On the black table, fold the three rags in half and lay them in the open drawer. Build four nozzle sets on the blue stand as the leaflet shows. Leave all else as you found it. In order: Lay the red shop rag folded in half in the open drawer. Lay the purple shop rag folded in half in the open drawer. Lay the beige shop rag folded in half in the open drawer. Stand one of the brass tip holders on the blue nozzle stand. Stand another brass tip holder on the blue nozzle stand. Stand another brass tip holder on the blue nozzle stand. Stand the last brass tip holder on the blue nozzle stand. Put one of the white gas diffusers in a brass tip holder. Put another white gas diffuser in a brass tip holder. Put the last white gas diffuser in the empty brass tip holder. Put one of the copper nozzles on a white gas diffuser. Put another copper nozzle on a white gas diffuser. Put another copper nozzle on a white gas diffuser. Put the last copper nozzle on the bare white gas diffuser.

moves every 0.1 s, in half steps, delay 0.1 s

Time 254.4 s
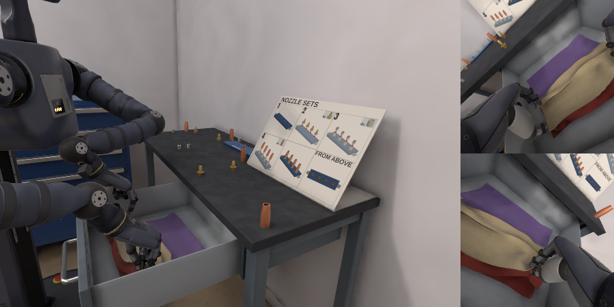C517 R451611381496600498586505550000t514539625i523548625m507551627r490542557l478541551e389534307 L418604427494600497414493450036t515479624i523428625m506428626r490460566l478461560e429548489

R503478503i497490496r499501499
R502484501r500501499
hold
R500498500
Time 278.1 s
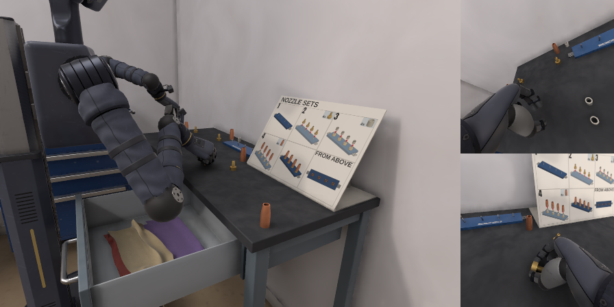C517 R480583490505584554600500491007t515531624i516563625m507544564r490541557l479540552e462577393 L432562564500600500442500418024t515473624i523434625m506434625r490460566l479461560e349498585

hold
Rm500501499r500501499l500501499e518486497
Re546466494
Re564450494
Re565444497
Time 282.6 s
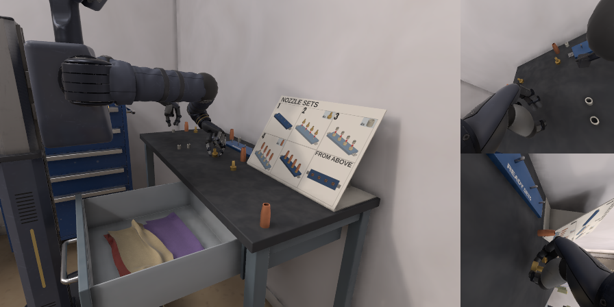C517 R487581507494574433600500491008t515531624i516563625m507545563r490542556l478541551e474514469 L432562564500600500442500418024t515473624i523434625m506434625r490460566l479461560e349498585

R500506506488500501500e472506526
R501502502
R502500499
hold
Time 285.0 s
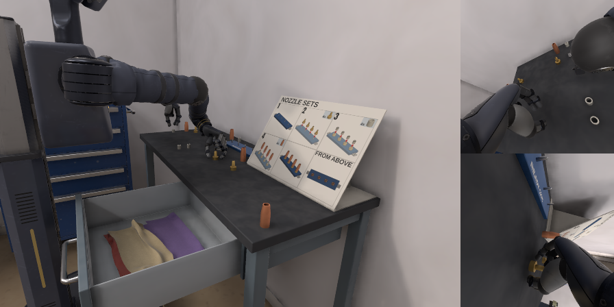C517 R487584508493568427600500491022t515521624i515573625m507544570r490540563l479539556e470516472 L432562564500600500442500418024t515473624i523434625m506434625r490460566l479461560e349498585

Rm500499504r500500502l500500502
Rr500500502
hold
Rl500500501
Rr500500501
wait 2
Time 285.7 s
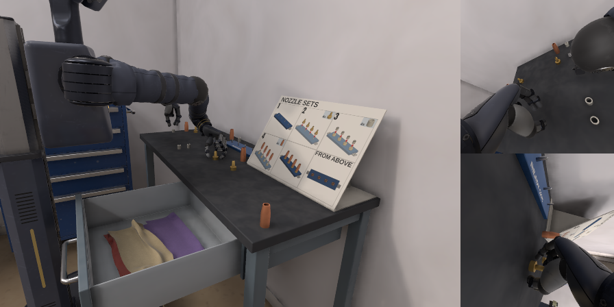C517 R487584508493568427600500492022t515521624i515573625m507543574r490540566l478539559e470516472 L432562564500600500442500418024t515473624i523434625m506434625r490460566l479461560e349498585

R500494500506496498500e514500490
R499488498512492499500e528494480
R499486496519490501500e540486465
R499486496523488502500e546492455
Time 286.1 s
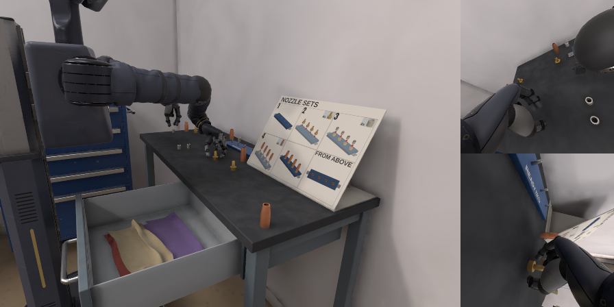C517 R487582508497574432600501496022t515521624i515573625m507543574r490540566l478539559e475515468 L432562564500600500442500418024t515473624i523434625m506434625r490460566l479461560e349498585

R501488496528486503500e548496453
R501492496528484505500e544484454
R498494494528484505500
R498494494527486508500
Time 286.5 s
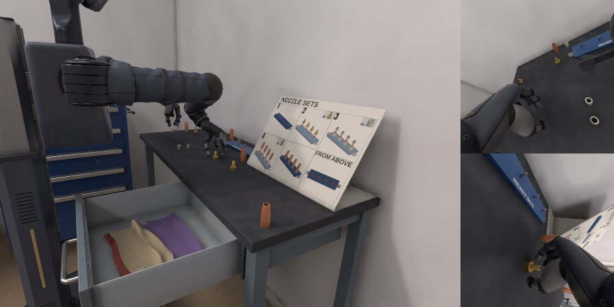C517 R487581507502587451599503510022t515521624i515573625m507543574r490540566l478539559e485512457 L432562564500600500442500418024t515473624i523434625m506434625r490460566l479461560e349498585

R501494496527486508500
R500496494526486506500
R498496494528484505500
R498496494528484505500
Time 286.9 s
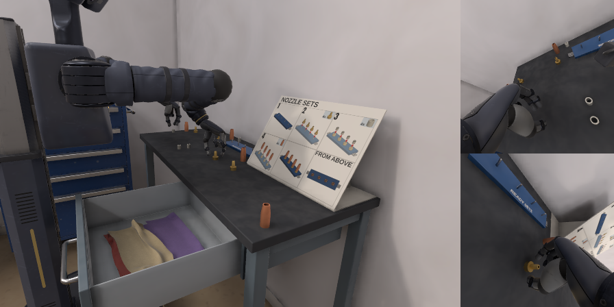C517 R487580507503595468598504520022t515521624i515573625m507543574r490540566l478539559e491510446 L432562564500600500442500418024t515473624i523434625m506434625r490460566l479461560e349498585

R500498494526486506500
R500498494527486508500
R500498494529484507500
R500500494526486506500
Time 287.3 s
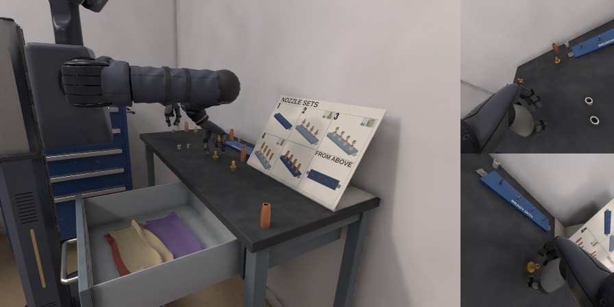C517 R487579507502599488595502532022t515521624i515573625m507543574r490540566l478539559e497511434 L432562564500600500442500418024t515473624i523434625m506434625r490460566l479461560e349498585

R501500496522488505500
R501500498516492504500
R501500498509496502500
hold
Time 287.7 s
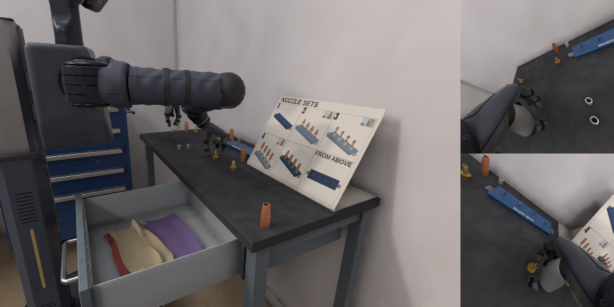C517 R487580507500600500593500538022t515521624i515573625m507543574r490540566l478539559e499512426 L432562564500600500442500418024t515473624i523434625m506434625r490460566l479461560e349498585

R500500500
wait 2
R500506500
R501514502
R501518502
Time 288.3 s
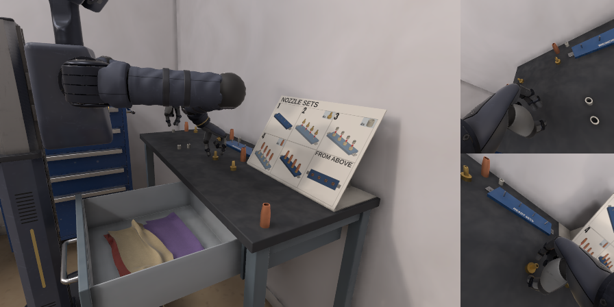C517 R487580507500600500593500538022t515521624i515573625m507543574r490540566l478539559e498513426 L432562564500600500442500418024t515473624i523434625m506434625r490460566l479461560e349498585

R501518502
hold
hold
hold
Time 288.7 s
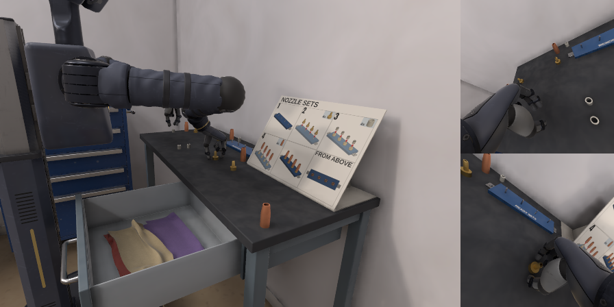C517 R487583507500600500593500538022t515521624i515573625m507543574r490540566l478539559e498515427 L432562564500600500442500418024t515473624i523434625m506434625r490460566l479461560e349498585

Rt500505500i500496500
hold
Ri500496500
Rt500504500i500496500
Rt500504500i500496500
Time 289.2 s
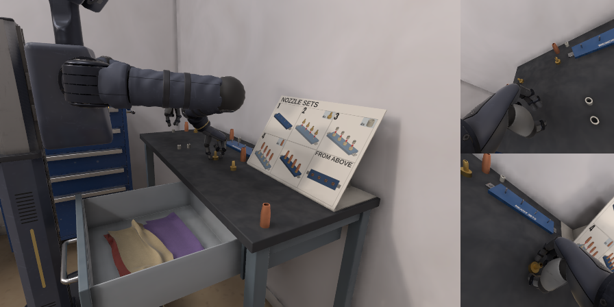C517 R487583507500600500593500538016t515525624i515569625m507543574r490540566l478539559e498515427 L432562564500600500442500418024t515473624i523434625m506434625r490460566l479461560e349498585

Ri500496500
Rt500504500i500496500
Rt500504500i500496500
Rt500499500i500498500
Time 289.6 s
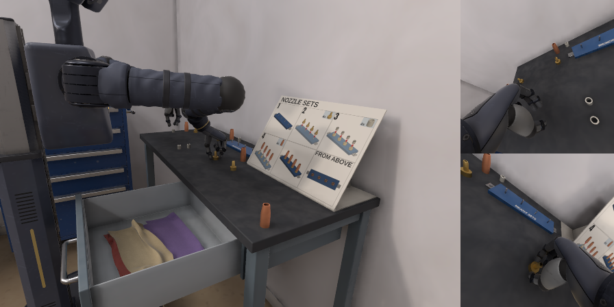C517 R487583507500600500593500538010t515529625i515565626m507543574r490540566l478539559e498515427 L432562564500600500442500418024t515473624i523434625m506434625r490460566l479461560e349498585

Rt500505499i500495499r500500499
Rt501510497i501490497m500500497r500500497l501500498
Rt501515496i502487496
Rm500500497r500500497l501501497
Rt501514496i502486496m500500497r500500497
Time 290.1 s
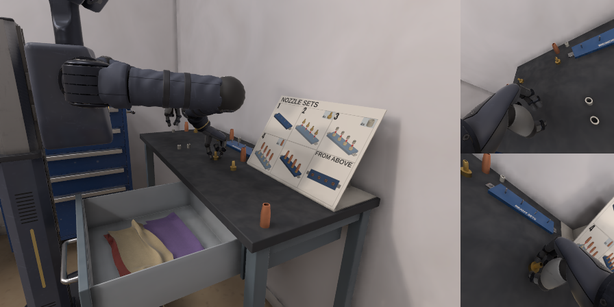C517 R487583507500600500593500538008t515530624i515563625m507543572r490540563l479540557e498515427 L432562564500600500442500418024t515473624i523434625m506434625r490460566l479461560e349498585

Rm500500497r500500497l500500498
Rm500500497r500500497l500500498
Rm500500497r500500497l500500498
hold
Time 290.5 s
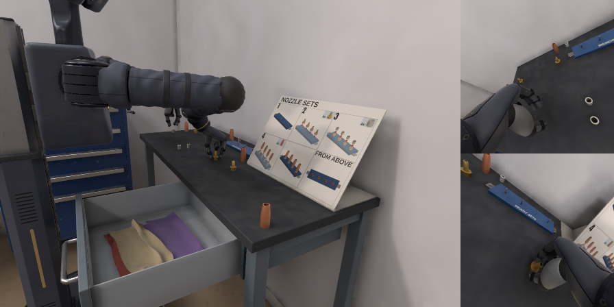C517 R487583507500600500593500538008t515530624i515563625m507543568r490540560l479540555e498515427 L432562564500600500442500418024t515473624i523434625m506434625r490460566l479461560e349498585

Rm500500497r500501497l500501498
hold
Rm500500497l500501498
hold
Rm500501498r499501499
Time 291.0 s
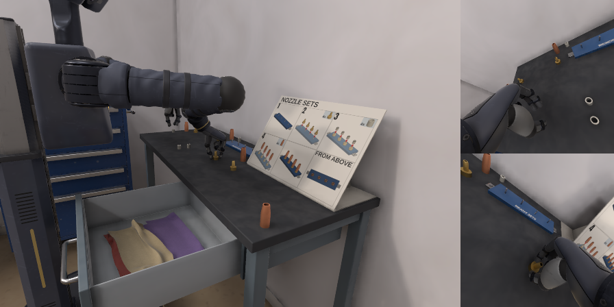C517 R487583507500600500593500538008t515530624i515563625m507543564r490541557l478541551e498515427 L432562564500600500442500418024t515473624i523434625m506434625r490460566l479461560e349498585

R500496500 L502500499t500506500i500494500m500494500
R500488500 L506498500500502500500
R502478499 L514496505500504500500
R504470501 L522494507500506500500
R507468504 L532494510500510500500
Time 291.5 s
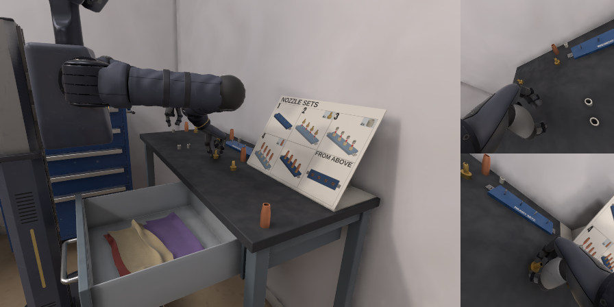C517 R488580507500600500593500537008t515530624i515563625m507544563r490542556l478542551e499513426 L434561564500600500441500419035t515478624i523428625m506428625r490460566l479461560e351498585

R513472509500498500500 L538494513500516500500
R526478514 L546496519500518500500e521490501
R538480519 L554496523500520500500e525490502
R550482524 L561494528502522499500e531490500
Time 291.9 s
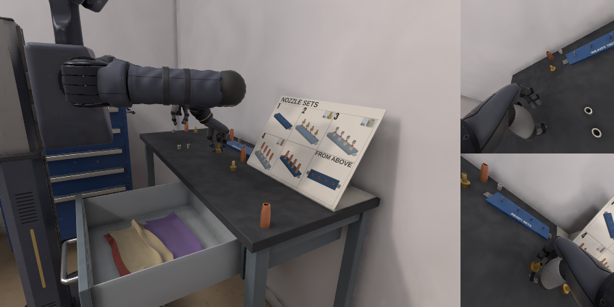C517 R492575509500600500592500538008t515530624i515563625m507544563r490542556l478542551e499510426 L443560568500600500432500427036t515479624i523428625m506428625r490460566l479461560e355496585

R555486529 L565496529499522498500e533496500
R557488529500498500500 L568494530499520498500e537496499
R557490527 L566496530499520498500e539498498
R554494525 L563496527501522498500e538496496
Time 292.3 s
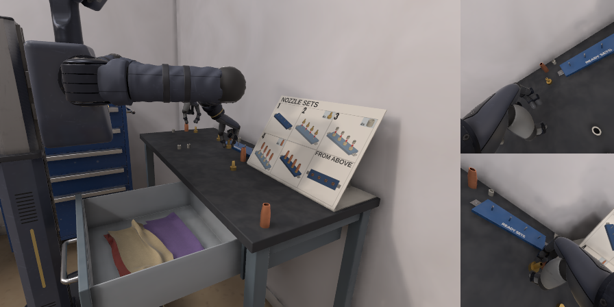C517 R503572515500600500592501539008t515530624i515563625m507544563r490542556l478542551e498508428 L457559573500600500421499438036t515479624i523428625m506428625r490460566l479461560e363495585

R550496524502498499500 L560498526502522499500
R547498521 L558500526500522500500
R547500521 L560500524499522498500
R545502521 L558498524499520498500
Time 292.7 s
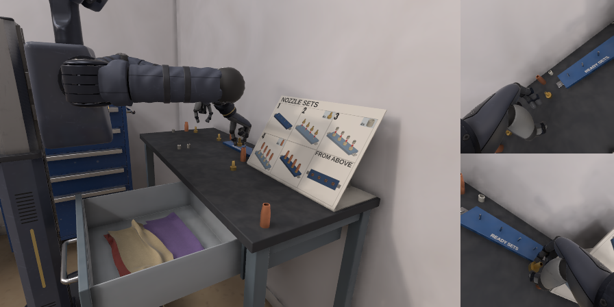C517 R514571520500600500592500540008t515530624i515563625m507544563r490542556l478542551e498510430 L470559579499600500412499452036t515479624i523428625m506428625r490460566l479461560e372495584

R542502520t500513496m500501500r500501499 L556500523501520498500
R538502517500498500500 L549500520501520498500
R531500515e496498516 L539500517500520500500e535506493
R526502512e495498514 L533498514500516500500e529502492
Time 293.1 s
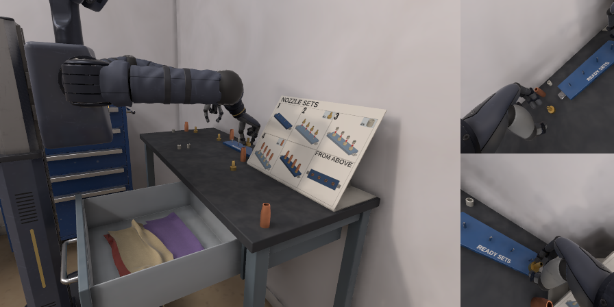C517 R523572524499600500591501541008t515531624i515563625m507545563r490543556l478542551e497511434 L482559583500600500406500466036t515479624i523428625m506428625r490460566l479461560e380497582

R519506510 L526498512499510498500
R512512507 L519500508499506498500
R510510506 L512500505502504499500
R505506503 L507500502
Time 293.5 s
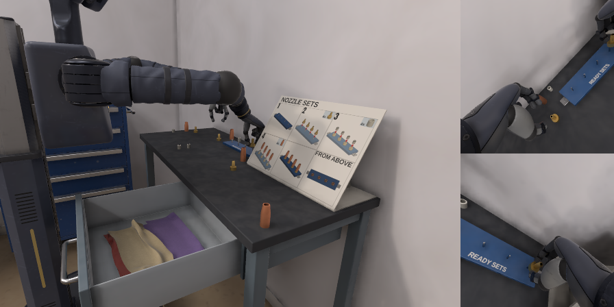C517 R527574526499600500591501541009t515531624i515563625m507545563r490543556l478542551e496512436 L487559585500600499404500473036t515479624i523428625m506428625r490460566l479461560e384498581

hold
hold
R498500501
hold
R500502500
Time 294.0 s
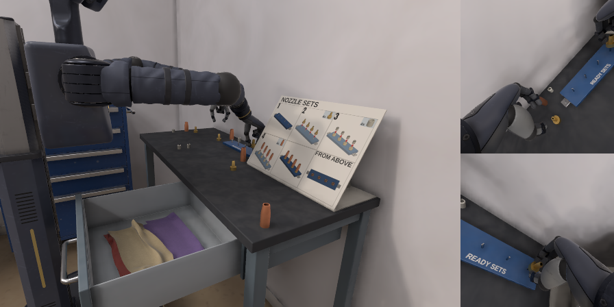C517 R527574526500600500591500541009t515531624i515563625m507545563r490543556l478542551e496512436 L488559586500600500404500474036t515479624i523428625m506428625r490460566l479461560e385498581

R500504500
R500504500
R498506501
R498506501
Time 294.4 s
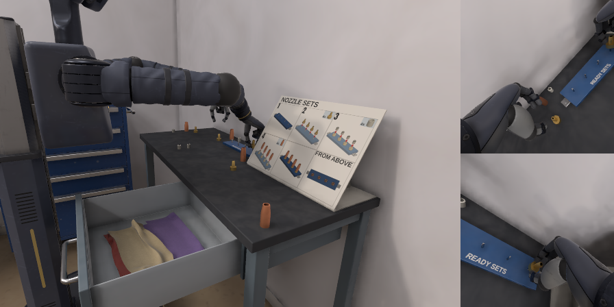C517 R527575526500600500591500541009t515531624i515563625m507545563r490543556l478542551e496513436 L488559586500600500404500474036t515479624i523428625m506428625r490460566l479461560e385498581

R500506500
R500504500
R500504500
R500504500
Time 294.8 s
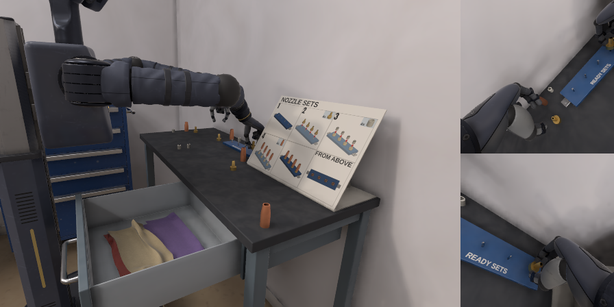C517 R527577526499600500591500541009t515531624i515563625m507545563r490543556l478542551e496514436 L488559586500600500404500474036t515479624i523428625m506428625r490460566l479461560e385498581

hold
hold
hold
R500502500t500518494i504480492
R500506500t500519494i504479492
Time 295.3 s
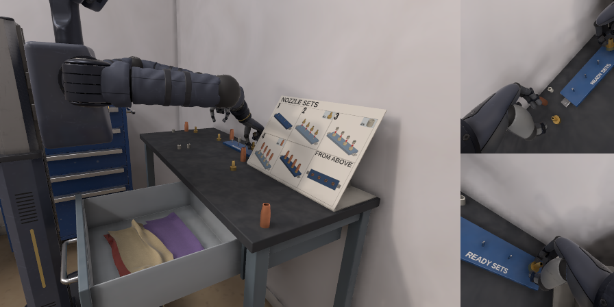C517 R527577526499600500591500541008t515531624i515563625m507545563r490543556l478542551e496514436 L488559586500600500404500474036t515479624i523428625m506428625r490460566l479461560e385498581

R500508500t500520494i504478492
R499508498t501521493
R499508498
R499508498
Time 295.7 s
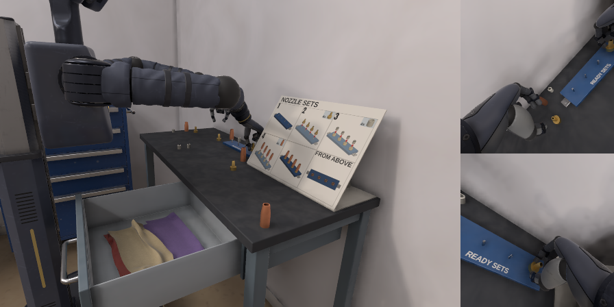C517 R527579526499600500591500541008t513530624i518562625m507545563r490543556l478542551e495515437 L488559586500600500404500474036t515479624i523428625m506428625r490460566l479461560e385498581

R500508500t504521493i501480492
R500508500
hold
hold
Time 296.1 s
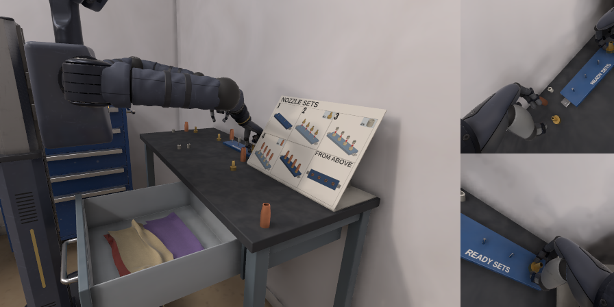C517 R527580526500600500591500541008t513530624i515562625m507545563r490543556l478542551e495516437 L488559586500600500404500474036t515479624i523428625m506428625r490460566l479461560e385498581

R500504500
R500506500
hold
R499508498 L500500500
hold
Rt504521493
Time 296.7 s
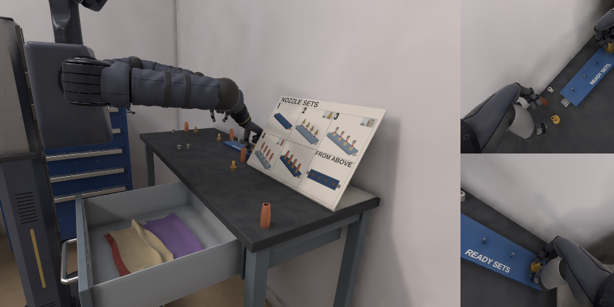C517 R527580526500600500591500541008t514530624i515562625m507545563r490543556l478542551e495516437 L487559586500600500404500474036t515479624i523428625m506428625r490460566l479461560e385498581

hold
R500508500
hold
hold
R500504500
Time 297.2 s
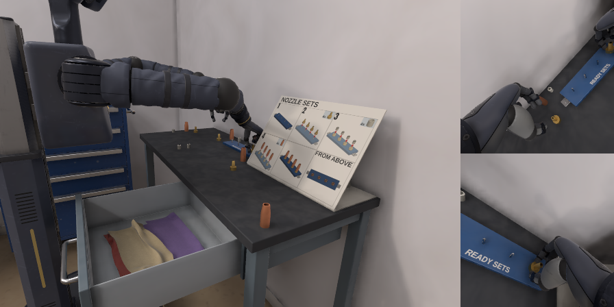C517 R527580526500600500591500541008t514530624i515562625m507545563r490543556l478542551e495516437 L487559585500600500404500474036t515479624i523428625m506428625r490460566l479461560e385498581

R500500500
hold
hold
hold
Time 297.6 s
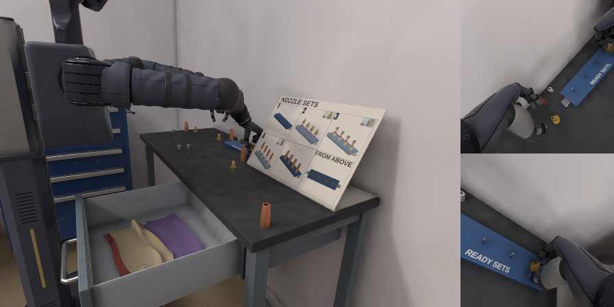C517 R527580526500600500591500541008t515530624i515562625m507545563r490543556l478542551e495516437 L488559586500600500404500474036t515479624i523428625m506428625r490460566l479461560e385498581

Rt502517495i503485495
Rt501513496i502488496
Rt501511497i502491497
Rt500509498i500492498
Rt500508498i501493498
Rt500507498i501494498m499500501r500500501
Rt500506499m499499502l500500501
Rr500500502
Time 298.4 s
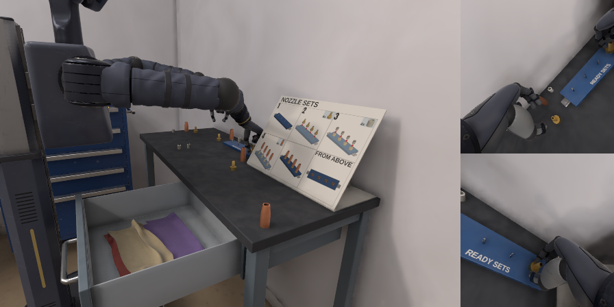C517 R527580526500600500591500541009t516530624i516563625m506545564r490542556l478542551e495516437 L488559586500600500404500474036t515479624i523428625m506428625r490460566l479461560e385498581

Rt500505499i500495499m500499502l501499502
R500500500m500500502r500499502
R500498500m500500502r500499502
R500496500m500500502l500500501
hold
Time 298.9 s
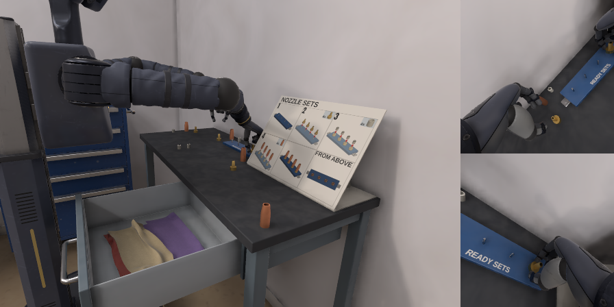C517 R527580526499600500591501541009t515530624i515564625m506544566r490542559l479541553e495516437 L488559586500600500404500474036t515479624i523428625m506428625r490460566l479461560e385498581

Rr500500501
Rm500500501
R499498498
hold
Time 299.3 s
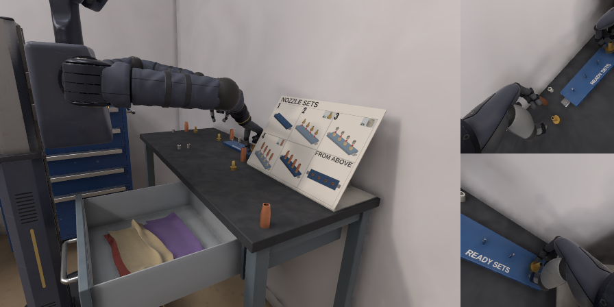C517 R527580526499600500591500541009t515530624i515564625m506544567r490541560l478541554e495516437 L488559586500600500404500474036t515479624i523428625m506428625r490460566l479461560e385498581

R500498500
hold
R500496500
R500496500
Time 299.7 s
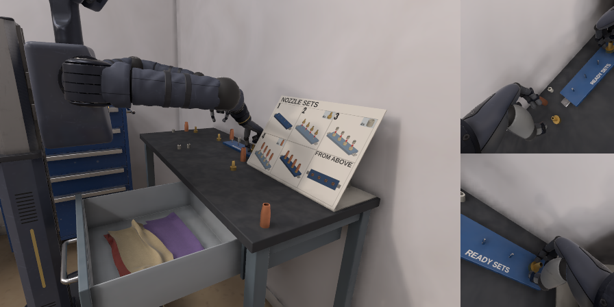C517 R527580526499600500591500541009t515530624i515564625m506544567r490541560l478541554e495515437 L488559586500600500404500474036t515479624i523428625m506428625r490460566l479461560e385498581

R500496500
hold
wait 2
R499496498t499509498i501490498m500500501l501499501
R499494498t500514496i503485496m500500499r500500499l501500500
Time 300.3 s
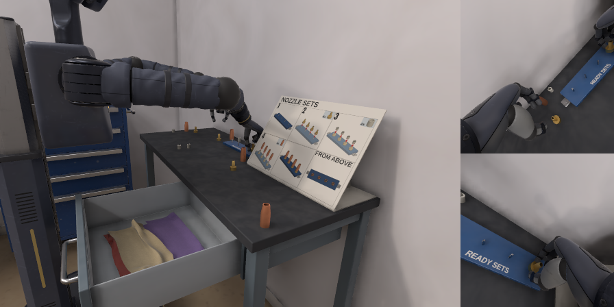C517 R527579526499600500591500541009t515530624i515564625m506544567r490541560l478541554e495515437 L488559586500600500404500474036t515479624i523428625m506428625r490460566l479461560e385498581

R500488500t500517495i503482494m500501498r500501498l500501498
R498484501t501518495i503482494m500500497r500501497l500501498
R498480501m500500497l500501498e501486498
R500482500t502518494m500501498r500501498e501484502
